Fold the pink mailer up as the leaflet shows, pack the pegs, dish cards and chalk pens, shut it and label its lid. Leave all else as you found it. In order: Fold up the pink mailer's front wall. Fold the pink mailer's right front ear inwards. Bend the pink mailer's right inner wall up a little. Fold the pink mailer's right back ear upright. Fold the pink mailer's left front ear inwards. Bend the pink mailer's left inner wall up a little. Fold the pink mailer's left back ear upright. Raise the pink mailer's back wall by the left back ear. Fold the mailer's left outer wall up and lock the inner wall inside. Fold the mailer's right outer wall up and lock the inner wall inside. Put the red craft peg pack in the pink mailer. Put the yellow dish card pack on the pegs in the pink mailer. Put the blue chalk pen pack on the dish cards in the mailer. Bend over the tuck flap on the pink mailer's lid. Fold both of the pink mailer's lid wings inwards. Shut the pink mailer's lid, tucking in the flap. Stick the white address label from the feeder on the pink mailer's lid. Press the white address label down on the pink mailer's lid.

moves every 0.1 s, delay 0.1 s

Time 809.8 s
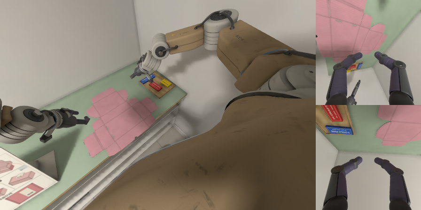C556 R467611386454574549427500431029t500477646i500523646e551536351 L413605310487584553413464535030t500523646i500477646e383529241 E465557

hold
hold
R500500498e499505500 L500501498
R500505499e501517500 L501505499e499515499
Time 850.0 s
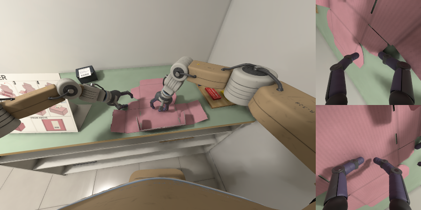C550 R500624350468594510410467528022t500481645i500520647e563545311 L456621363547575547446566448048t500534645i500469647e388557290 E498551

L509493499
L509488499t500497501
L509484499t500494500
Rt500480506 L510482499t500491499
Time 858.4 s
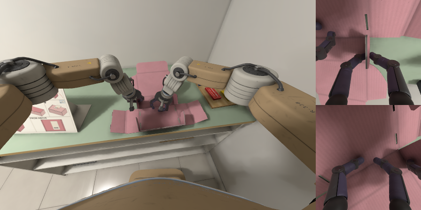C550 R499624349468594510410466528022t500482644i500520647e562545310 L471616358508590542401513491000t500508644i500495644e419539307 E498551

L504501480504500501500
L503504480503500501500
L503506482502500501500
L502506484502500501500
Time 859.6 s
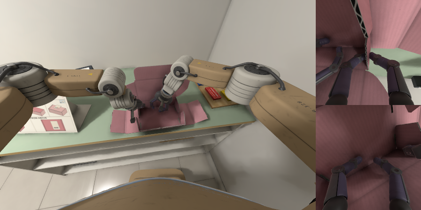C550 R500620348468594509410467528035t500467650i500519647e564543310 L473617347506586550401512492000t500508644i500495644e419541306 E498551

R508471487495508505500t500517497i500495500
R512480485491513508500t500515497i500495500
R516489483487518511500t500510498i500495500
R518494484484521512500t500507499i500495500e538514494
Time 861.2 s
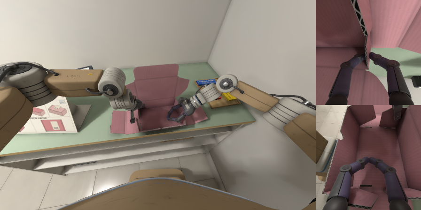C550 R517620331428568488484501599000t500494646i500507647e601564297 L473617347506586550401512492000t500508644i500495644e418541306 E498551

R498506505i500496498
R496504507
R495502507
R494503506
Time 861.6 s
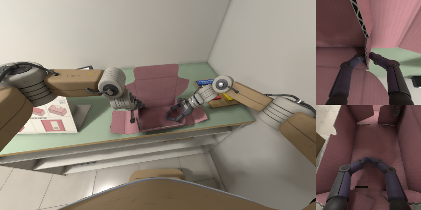C550 R515623334428568488484501599000t500494645i500507646e597565299 L473617347506586550401512492000t500508644i500495644e418541306 E498551

R494504506
R495504506
R495504505
R495504505
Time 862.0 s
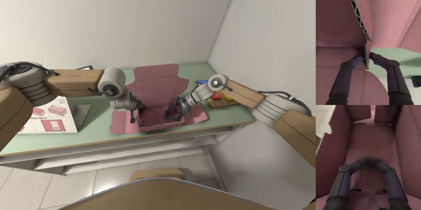C550 R513624337428568488484501599000t500494645i500507646e593564301 L473617347506586550401512492000t500508644i500495644e418541306 E498551

R497503505
R498503503
R499504502t500511495i500485492
R499507501t500519490i500474484
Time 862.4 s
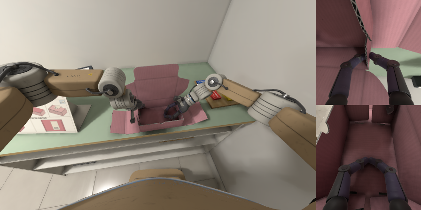C550 R512625339428568488484501599000t500493645i500506646e590563302 L473617347506586550401512492000t500508644i500495644e418541306 E498551

R499509500t500523487i500469480
Rt500523487
hold
hold
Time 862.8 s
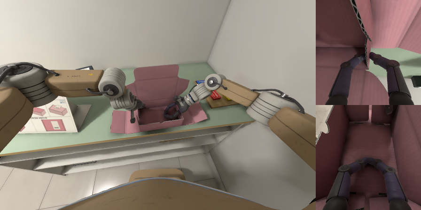C550 R512625340427568488484501599000t500494645i500504645e589563303 L473617348506586550401512492000t500508644i500495644e418541307 E498551

Rt500524488 L500497501e500494501
L500493503t500486493i500522487e499489502
Rt500523487i500471481 L500493502t500495498i500508497e500492501
Rt500522487i500472481 Lt500501500i500499500
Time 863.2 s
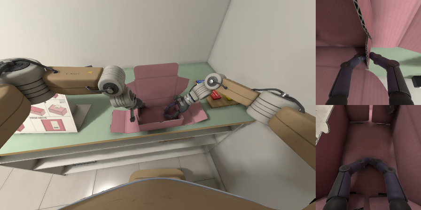C550 R512625340428568488484500599000t500494645i500504645e589563303 L473616348506587550401512492000t500509645i500494645e419538307 E498551

Rt500521487 Lt500503500i500497500
Rt500520487i500473481 Lt500504499i500495499
Rt500514491i500480487 Lt500510500i500488500
Rt500507496i500489494 Li500489501
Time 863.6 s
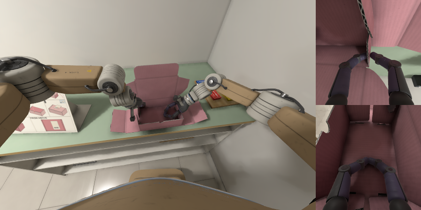C550 R512625340428568488484500599000t500494644i500505645e589563303 L473615348506587550401512492005t500513645i500491645e419538307 E498551

Rt500501499i500499499 Lt500505501
Rt500507496i500490494 Lt500501501i500496501
Rt500515490i500479485 Lt500500501i500498501
Rt500519489i500474482 L500497498
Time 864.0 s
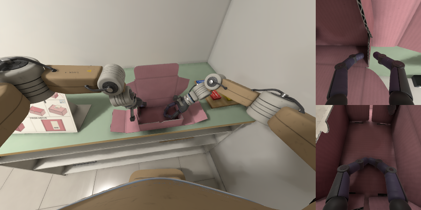C550 R512625340428568488484500599000t500493643i500505644e589563303 L473615348506587550401512492022t500520646i500481646e419538307 E498551

Rt500520489i500474483 L501486494e502483501
Rt500521490i500474484 L501474489500500499500e502467501
L499473488498497497500e497468497
Rt500496503i500504504 L496479490495494494500e492475496
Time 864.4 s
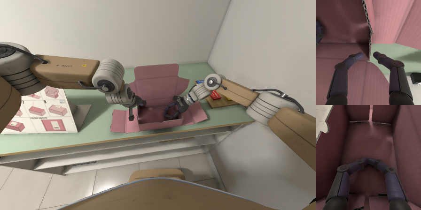C550 R512625340428568488484500599000t500494643i500505643e589563303 L473607345507587549402514490023t500520646i500480646e419527307 E498551

Rt500497502i500503503 L493486493492490489500e482482494
Rt500498502i500502502 L490491495490486485500
Ri500500502 L487494496489484483500
Rt500500502 L486495496488483482500
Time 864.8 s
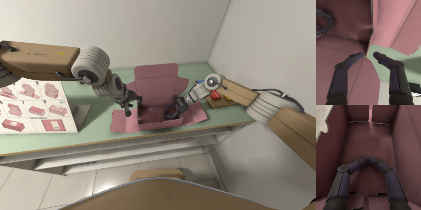C550 R512625341428568489484500599000t500493645i500506646e589563303 L469603342517590539410531468023t500520646i500480646e408524304 E498551

Rt500501501i500499501 L485496496487483482500
Rt500502501 L485497496488483482500
Rt500504498i500492496 L484498496489482483500
Rt500512494i500479489 L482500495489481483500t500495500i500505500
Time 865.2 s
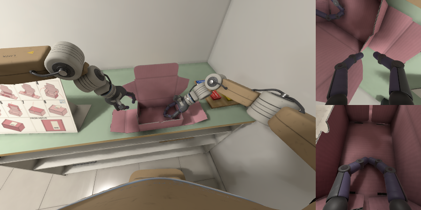C550 R512625341427568489484500599000t500493645i500506646e589563303 L463602340532590530433543440023t500520646i500480646e393529297 E498551

Rt500520488i500468479 L479502495490479483500
Rt500521488 L477504494491477483500t500495500i500505500
L474506493492475483500t500497499i500504499
L473507493493474485500t500491496i500513495
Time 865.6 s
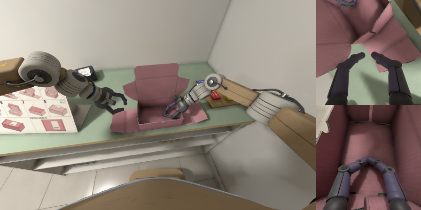C550 R512625341428568488484500599000t500494644i500504645e589563303 L455603338543585530464546419013t500515646i500485647e382534290 E498551

L472507492493473485500t500496499i500505499
L472508492493473484500t500493497i500510496
L472509491493474484500t500504503i500495503
L474510490495475485500t500505502
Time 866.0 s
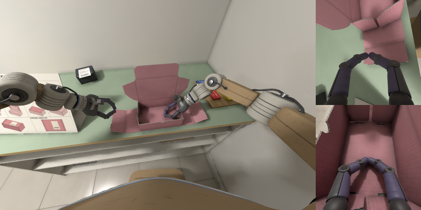C550 R512625341428568488484500599000t500494644i500504645e589563303 L441608335548578540516537409000t500509644i500493644e367542271 E498551

L477513490501477485500
L480517489509479486500i500497501
L483520488516482488500
L484522488520484489500
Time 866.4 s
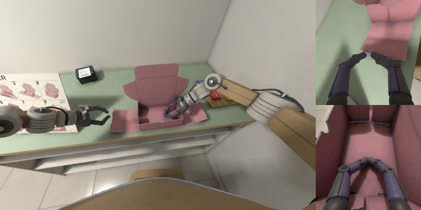C550 R512625341428568488484500599000t500494644i500504645e589563303 L432615331547562563552538423010t500514646i500487647e361547253 E498551

L487515492515490494500
L494505496507496498500
Rt500520489 L501500499503499500500
hold
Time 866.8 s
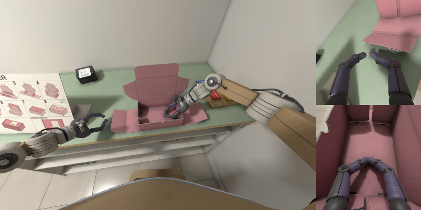C550 R512625341428568488484500599000t500494644i500504645e589563304 L428618330544550574561544434010t500514646i500487647e360551249 E498551

hold
hold
hold
L501500500
hold
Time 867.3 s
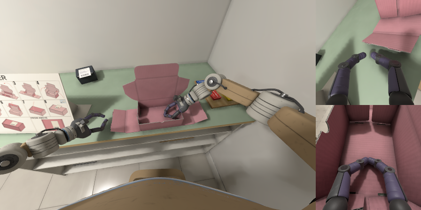C550 R512625341428568488484500599000t500494644i500504645e589563304 L428619330544550575561545434010t500514646i500487647e361552249 E498551

hold
R501509498 L508509505500501496500
R501510498t500519490i500472482 L515518510501502491500
Rt500518491i500473483 L522516511500505489500
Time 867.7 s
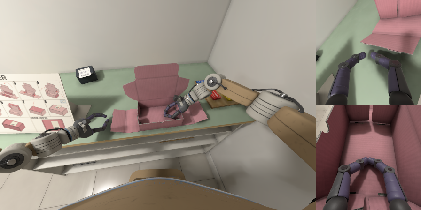C550 R512625341428568488484500599000t500494644i500504645e589563304 L432623332548546574563541434010t500514646i500487647e363556253 E498551

Rt500517491i500474484 L527508511498507488500
Rt500516492i500475485 L533503511497507487500
L536501510498507486500
Ri500476486 L534500508499506487500
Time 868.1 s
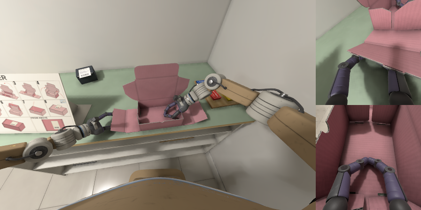C550 R512625341428568488484500599000t500494644i500504645e589563304 L443625337562539568562528427010t500514646i500487647e367562259 E498551

Rt500515492 L531498507499505487500
Rt500515493 L526491505500504488500
Ri500477487 L521485504500504490500t500501501
L518482503500506491500
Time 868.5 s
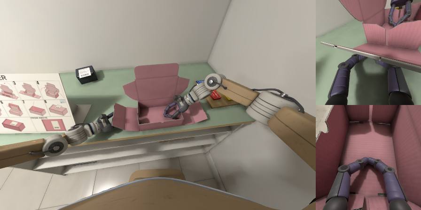C550 R512625341428568489484500599000t500493644i500504645e589563304 L457622339574526562560515421009t500512645i500487647e373570265 E498551

L517480504499509492500t500502501
L520481505498511493500
L521485505500513495500t500508501i500495500
L518489505507513500500t500511501i500493500
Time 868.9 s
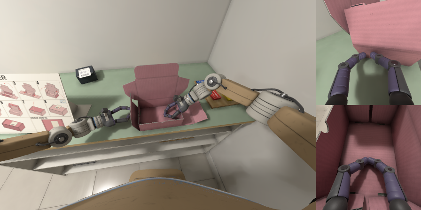C550 R512625341428568488484500599000t500493644i500504645e589563304 L465615341586518549548508413010t500513646i500486647e376569270 E498551

L513492505514513506500t500512501
L508494503521512511500t500509500
L505494502527512513500e504489514
L505495500528511514500t500507501e503488513
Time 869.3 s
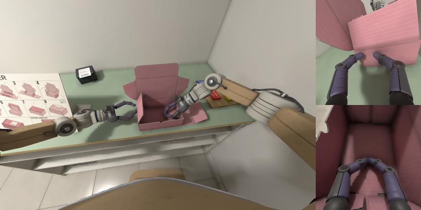C550 R513625341428568488484500599000t500493644i500504645e589563304 L468613342591517538531535411023t500520645i500481647e378567275 E498551

L505496499529511514500t500510502i500496500e502489511
L505496499529512514500t500510502
L505496498529512514500t500510502
L506495497529513513500i500498500
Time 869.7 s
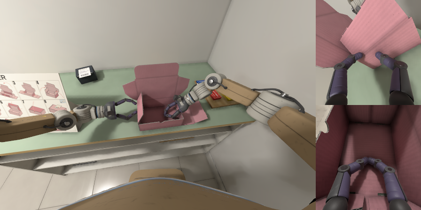C550 R512625341428568488484500599000t500493644i500504645e589563304 L469610342593521530506573432033t500527646i500477647e379562280 E498551

L506495497529514513500t500504501
L505496496529514513500t500501501
L504497495527513513500t500495499i500507498
L505497495524512515500t500487496i500517494e503478511
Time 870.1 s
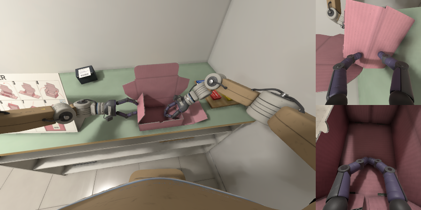C550 R512625341428568488484500599000t500493644i500504645e589563304 L471609340594528521477594476037t500530647i500477646e380555284 E498551

L505498496520511517500t500481494i500525491e504475512
R501510497 L506499497514507520500t500499501i500495502e504472511
L507501497509503524500i500487504e507468513
L509503497504500525500i500483505e513467516
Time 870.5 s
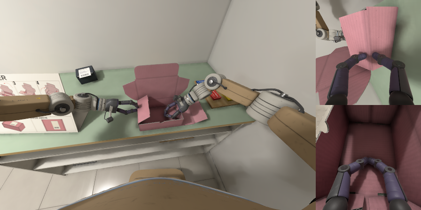C550 R512626341428568488484500599000t500493644i500504645e589563304 L472609339586546519453588501017t500520645i500486643e381546288 E498551

L510503498501497527500i500487504
L508503499500496528500i500493502
L507504499500495527500i500498501
L507506500500494526500i500502500
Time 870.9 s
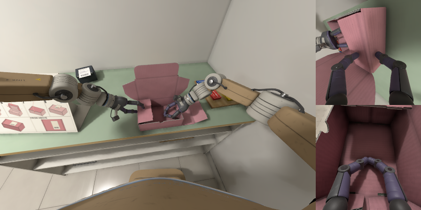C550 R512625341428568488484500599000t500493644i500504645e589563304 L475611339563574523423564501040t500525647i500468648e388532295 E498551

L507507500501494526500i500504500
L506508500501493525500i500506499e559476519
L506510500502493526500i500507499
L505511501503492525500i500507499
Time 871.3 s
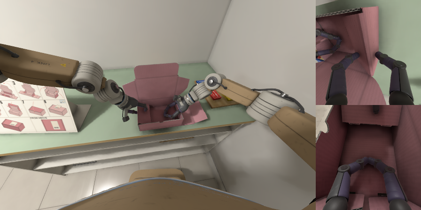C550 R512625341428568488484500599000t500493644i500504645e589563303 L476615339524592530404527494037t500525647i500472647e416519305 E498551

L504512500504492523500i500506499
L503510499509493519500t500499499i500505499
L502508498514495514500i500504499
L501507497518497508500e533514498
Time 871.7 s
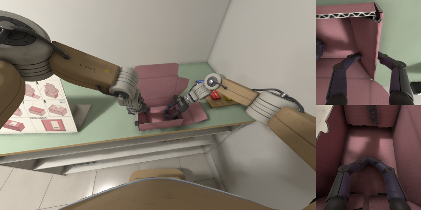C550 R512625341428568488484500599000t500493644i500504645e588563303 L477619340497592540401503487032t500525646i500476646e435519306 E498551

L500506497520499505500e527519498
L500504497520499503500i500502500e530521497
L500503498518499502500
L498502498511500502500
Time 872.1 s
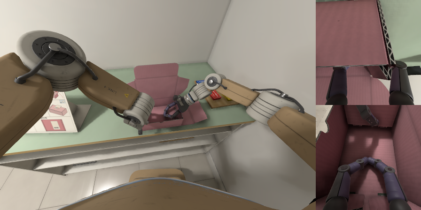C550 R512625341427568488484500599000t500493644i500504645e588563303 L477621340490574566401500485031t500524646i500477646e452528304 E498551

L495501498i500501500
L493499498
L492499498t500496500i500501500
L495499499i500501500
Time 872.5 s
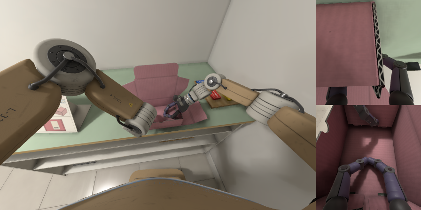C550 R512625341427568488484500599000t500493644i500504645e588563303 L475621339490572569401500486034t500523646i500473647e452529304 E498551

Lt500496500i500502499
L498499500t500496500i500502499
Lt500496500
Lt500496500i500502499
Lt500496501i500501500
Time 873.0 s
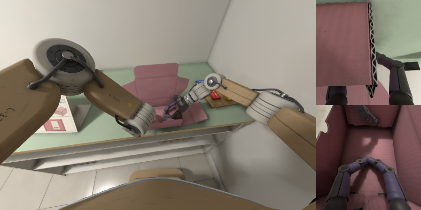C550 R512625341427568488484500599000t500493644i500504645e588563303 L474621339490572569401500486030t500517646i500471647e452529304 E498551

Lt500496501
Lt500496500i500501500
Lt500494500
Lt500496498i500508498
Lt500490495i500519495
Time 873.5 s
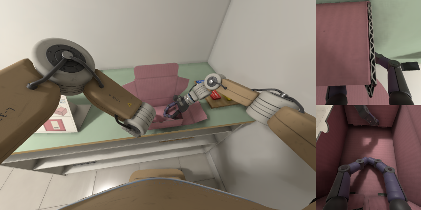C550 R512625341427568488484500599000t500493644i500504645e588563303 L474621339490572569401500486027t500513647i500469647e452529304 E498551

Lt500485492i500528491
Lt500484492i500527491
Lt500483492i500525491
Lt500483492
